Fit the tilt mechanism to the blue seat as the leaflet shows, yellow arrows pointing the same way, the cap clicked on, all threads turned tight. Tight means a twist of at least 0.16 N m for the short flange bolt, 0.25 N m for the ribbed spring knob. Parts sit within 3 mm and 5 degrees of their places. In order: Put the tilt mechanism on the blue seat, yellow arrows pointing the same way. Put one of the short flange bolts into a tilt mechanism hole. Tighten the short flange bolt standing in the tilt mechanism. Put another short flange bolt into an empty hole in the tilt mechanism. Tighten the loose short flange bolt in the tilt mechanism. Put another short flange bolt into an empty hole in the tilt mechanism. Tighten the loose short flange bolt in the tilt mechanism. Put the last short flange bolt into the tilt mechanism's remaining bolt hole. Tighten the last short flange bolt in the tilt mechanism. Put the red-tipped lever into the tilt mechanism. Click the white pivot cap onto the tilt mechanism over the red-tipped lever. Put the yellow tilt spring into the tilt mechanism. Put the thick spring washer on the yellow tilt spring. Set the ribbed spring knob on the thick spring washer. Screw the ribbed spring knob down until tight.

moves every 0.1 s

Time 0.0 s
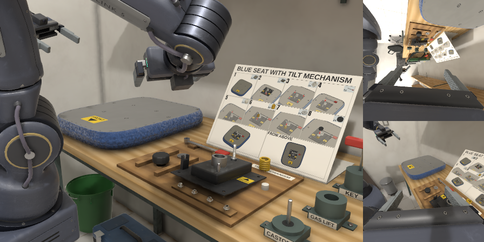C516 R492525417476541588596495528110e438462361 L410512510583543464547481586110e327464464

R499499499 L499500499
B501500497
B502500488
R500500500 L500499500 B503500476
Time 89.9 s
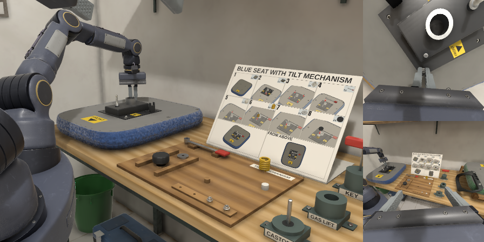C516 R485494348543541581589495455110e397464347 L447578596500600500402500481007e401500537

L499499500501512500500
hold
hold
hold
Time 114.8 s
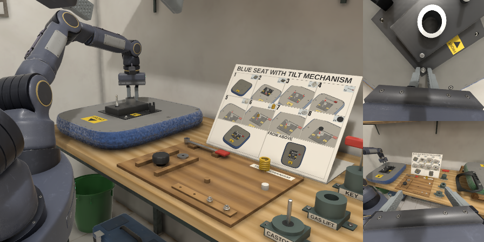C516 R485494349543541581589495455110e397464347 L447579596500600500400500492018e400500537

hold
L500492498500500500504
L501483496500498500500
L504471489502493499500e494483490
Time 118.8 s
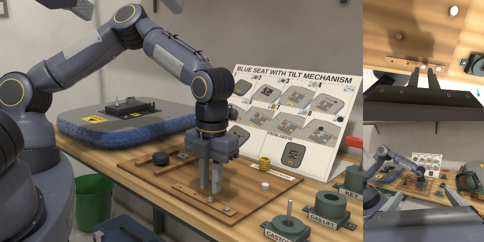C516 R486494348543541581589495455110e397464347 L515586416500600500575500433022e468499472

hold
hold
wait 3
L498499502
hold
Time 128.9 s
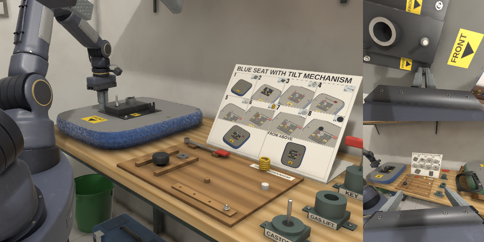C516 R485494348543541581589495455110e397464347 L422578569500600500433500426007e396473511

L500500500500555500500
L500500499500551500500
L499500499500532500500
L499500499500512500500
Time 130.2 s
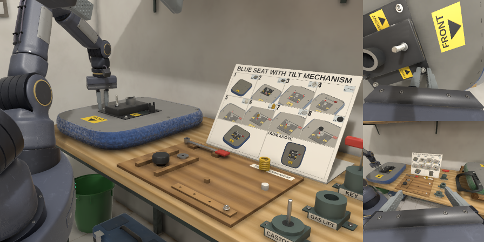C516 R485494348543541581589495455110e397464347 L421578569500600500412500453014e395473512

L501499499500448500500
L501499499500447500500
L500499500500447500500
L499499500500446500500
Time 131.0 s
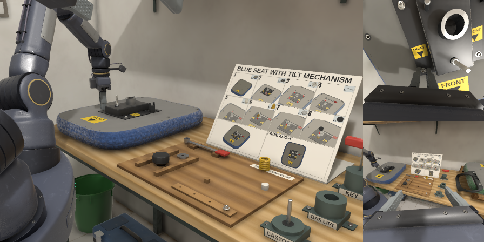C516 R485494348543541581589495455110e397464347 L422578569500600500550500413014e399472511

L500499500500446500500
L499500499500445500500
L499500499500446500500
L500499500500446500500
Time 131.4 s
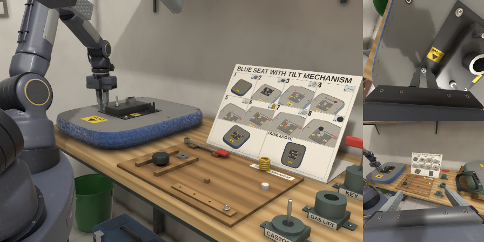C516 R485494348543541581589495455110e397464347 L421578569500600500597500477014e402472510

L500499500500446500500
L500499500500446500500e503500499
L499499499500446500500
L499500499500446500500
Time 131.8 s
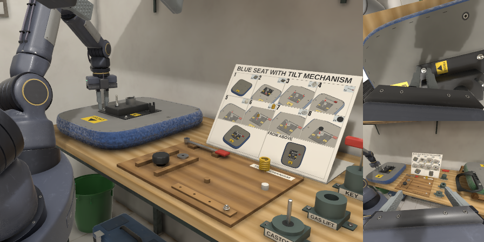C516 R485494348543541581589495455110e397464347 L421578569500600500589500546014e404472509

L500500499500446500500
L500499500500447500500
L500499500500446500500
L500500500500445500500
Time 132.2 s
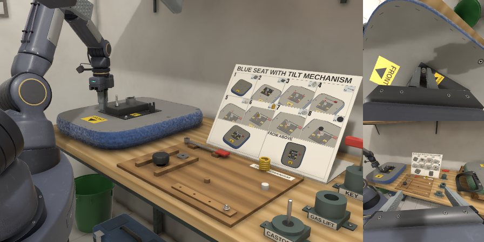C516 R485494348543541581589495455110e397464347 L422578569500600500517500598014e407472508

L500500499500445500500
L499499499501447500500
L499499499500446500500
L500500500500445500486
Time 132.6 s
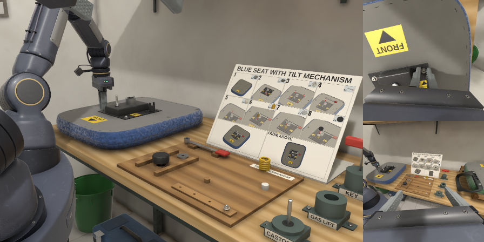C516 R485494348543541581589495455110e397464347 L421578569500600500449500586014e411472507

L500500500500446500500
L499499500500451500500
L499499499500468500500
L499499500500493500500
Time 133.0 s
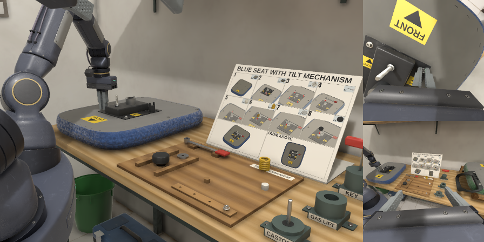C516 R485494348543541581589495455110e397464347 L422578569500600500406500535008e416472506

L499499500500521500500
L499499500500543500500
L499499500500552500500
L499499500501554500500
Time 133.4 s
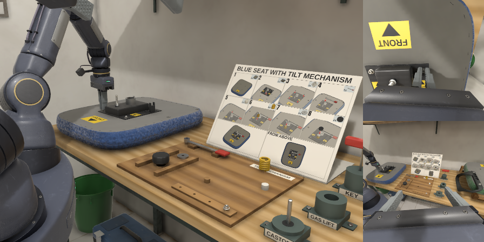C516 R485494348543541581589495455110e397464347 L422578569500600500445500583007e413472507

L500499499501554500500
L500499499500553500500
L500499499500555500500
L500499499500555500500
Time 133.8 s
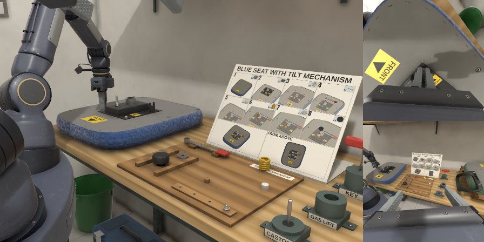C516 R485494348543541581589495455110e397464347 L422578569500600501522499598007e408472508

L500499499499554500500
L500499499500555500500
L499499499500553500500
L499499499500553500500
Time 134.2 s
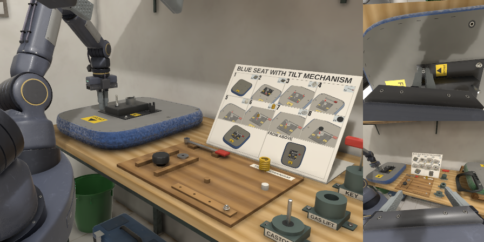C516 R485494348543541581589495455110e397464347 L422578569500600500586500551007e405472509

L499499499500553500500
L499499499500554501500
L499499499500555501500
L499499499500554500500
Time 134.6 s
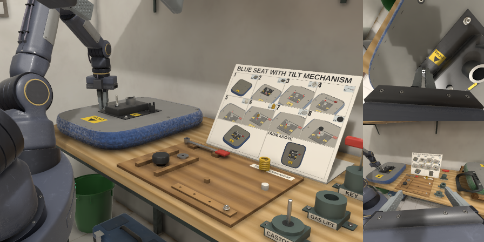C516 R485494348543541581589495455110e397464347 L422578569500600500596500472007e402472510

L499499499500555500500
L499499499500553500500
L499499499500553501500
L499499499500553501500
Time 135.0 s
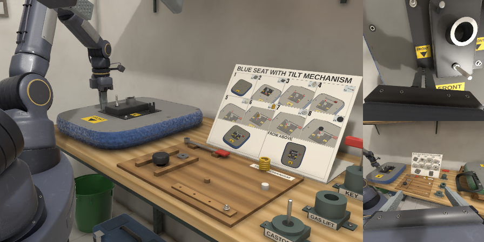C516 R485494348543541581589495455110e397464347 L422578569500600500546500411007e400472510

L499499499500555500500
L499499499500554500500
L499499499500554500500
L499499499500555501500
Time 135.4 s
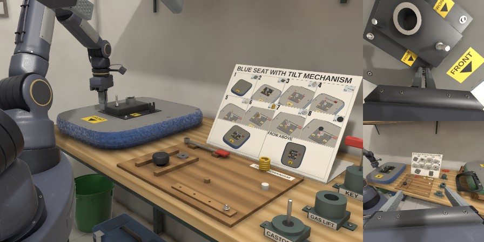C516 R485494348543541581589495455110e397464347 L422578569501600500477500403007e398472511

L499499499500554501500e492501503
L499499499500553500500
L499499499500554500500
L499499500500550500510
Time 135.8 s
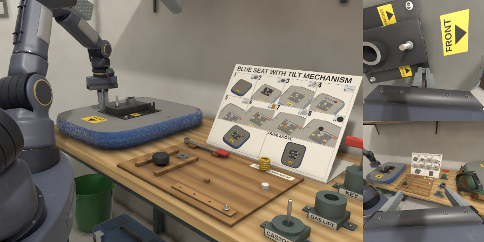C516 R485494348543541581589495455110e397464347 L422578569500600500410500457007e395473512

L499499500500531500507
L499499500500512500500
hold
hold
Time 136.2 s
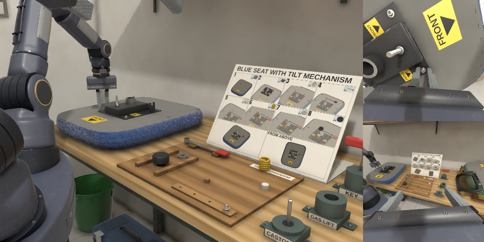C516 R485494348543541581589495455110e397464347 L421578569500600500403500476016e394473512

hold
hold
hold
L500500499500477500500
L500500499500454500500
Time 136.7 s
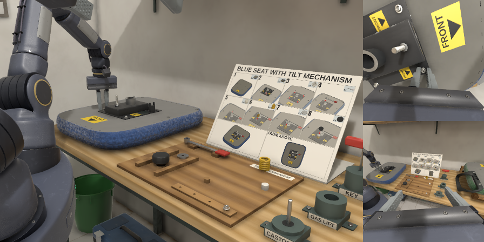C516 R485494348543541581589495455110e397464347 L421578569500600500411500454014e394473512

L500499499500445500500
L500499500500444500500
L500499500500444500500
L500500500500444500500
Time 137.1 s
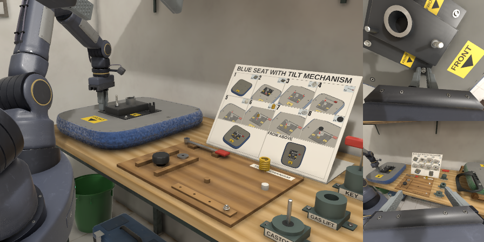C516 R485494348543541581589495455110e397464347 L422578569500600500475500403014e397472511

L500500499500444500500
L499499499500445500500
L499499499500443500500
L500499500500443500500
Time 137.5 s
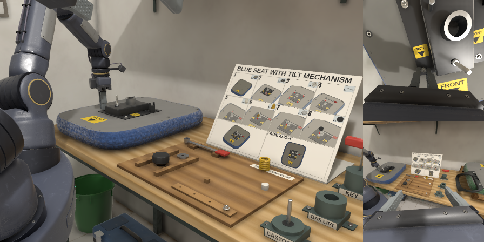C516 R485494348543541581589495455110e397464347 L421578569500600500546500411014e399472511

L500500500500443500500
L500500500500443500500
L499499499500445500500
L500499499500445500500
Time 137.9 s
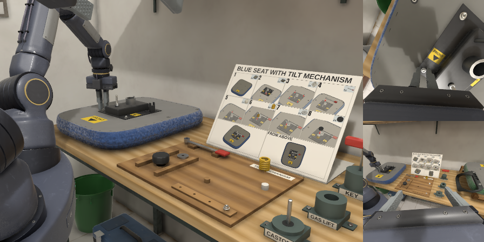C516 R485494348543541581589495455110e397464347 L421578569500600500599500485014e402472510

L500499499500443500500
L500500500500444500500
L499499500500444500500
L500499500500444500500e503500499
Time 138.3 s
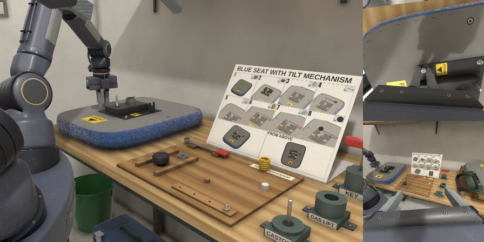C516 R485494348543541581589495455110e397464347 L422578569500600500577500564014e405472509

L500500499500443500500
L499500499500444500500
L500499499500445500500
L500499500500445500486
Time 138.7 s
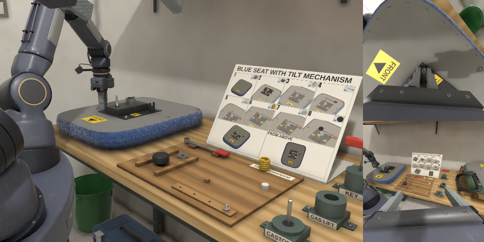C516 R485494348543541581589495455110e397464347 L422578569500600500505500600014e407472509

L500499500501445500500
L499500500501447500500
L499500499500467500500
L500499499500492500500
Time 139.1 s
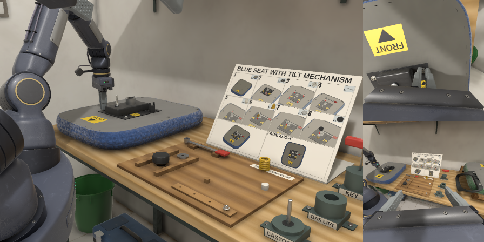C516 R485494348543541581589495455110e397464347 L422578569500600500447500585008e411472508

L500499499500521500500
L500499499500545500500
L500499499500554500500
L500499499500555500500
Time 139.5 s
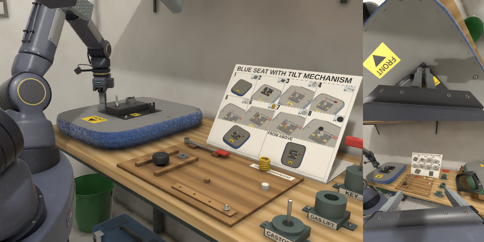C516 R485494348543541581589495455110e397464347 L422578569500600500508500600007e408472508

L500499499500557500500
L500499499499556500500
L500499499499556500500
L500499499500557500500
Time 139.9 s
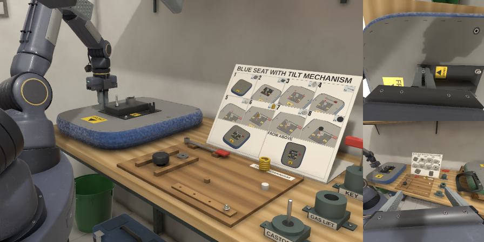C516 R485494348543541581589495455110e397464347 L422578569500600500580500560007e405472509

L500499499500556500500
L499499499500555500500
L499499499500556500500
L499499499499557500500
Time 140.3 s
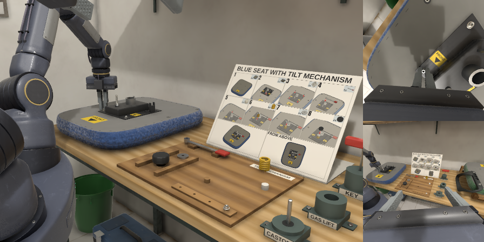C516 R485494348543541581589495455110e397464347 L422578569500600501600500491007e402472510

L499499499499556500500
L499499499500556500500
L499499499500555500500
L499499499500556501500
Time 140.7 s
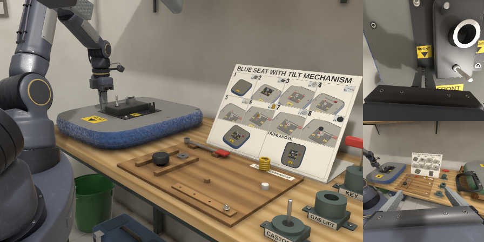C516 R485494348543541581589495455110e397464347 L422578569500600500551500414007e400472511

L499499499500555500500
L499499499500555500500
L499499499500556500500
L499499499500555500500
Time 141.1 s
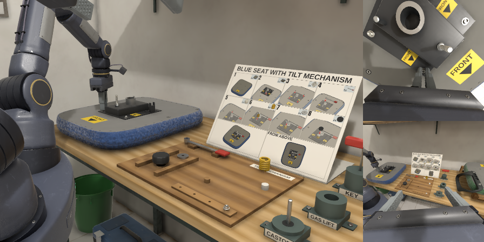C516 R485494348543541581589495455110e397464347 L422578569500600500471500404007e397472511

L499499499500556500500
L499499499500556500500
L499499499500557500500
L499499500500553500510
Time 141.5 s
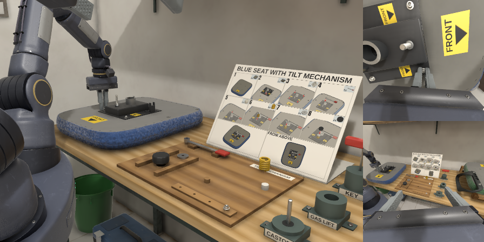C516 R485494348543541581589495455110e397464347 L422578569500600500409500458007e395473512

L499499500500533500507
hold
L499499500501502500500
hold
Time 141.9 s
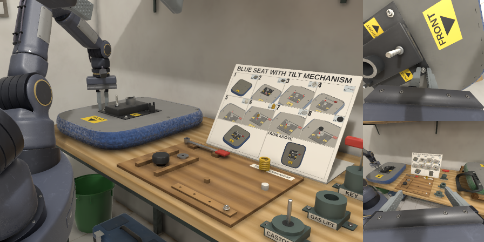C516 R485494348543541581589495455110e397464347 L421578569500600500403500476014e394473512

hold
hold
hold
L500500499500476500500
L500500499500453500500
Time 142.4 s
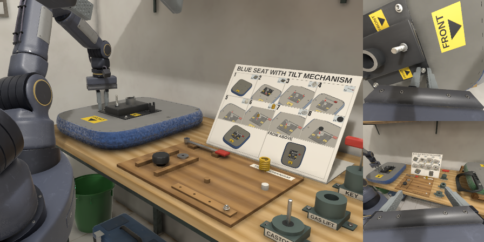C516 R485494348543541581589495455110e397464347 L421578569500600500407500462014e395473512

L500499499500446500500
L500499500500444500500
L500499500500444500500
L500500500500443500500
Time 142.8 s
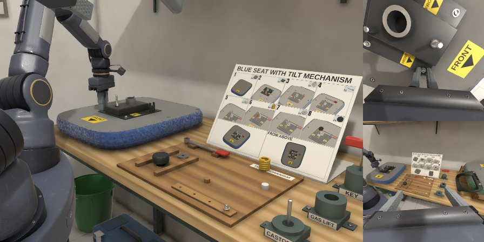C516 R485494348543541581589495455110e397464347 L422578569500600500475500403014e397472511

L500499499500443500500e502500499
L500499499500444500500
L499499500500444500500
L500500500500445500500
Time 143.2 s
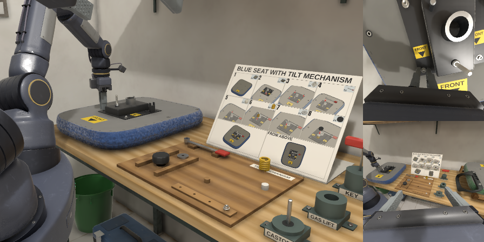C516 R485494348543541581589495455110e397464347 L422578569500600500556500417014e399472511

L500500499500445500500
L500499499500445500500
L499499499500444500500
L499499500501443500500
